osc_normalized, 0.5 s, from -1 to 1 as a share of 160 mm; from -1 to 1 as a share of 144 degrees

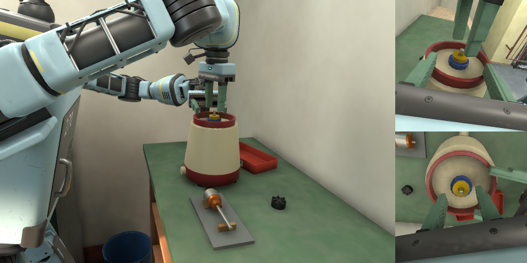R 479 37 228, 0 -1 -100, -34 94 -1, 46. L 483 83 205, -8 -99 -15, -100 8 0, 76. Base. Camera 221 -726 399, 25 92 -30, 97 -25 3

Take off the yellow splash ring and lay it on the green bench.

[-0.005, 0.004, -0.136, 0.000, 0.000, 0.000, 0.17, 0.000, 0.000, 0.000, 0.000, 0.000, 0.000, -0.38, 0.000, 0.000, 0.000]
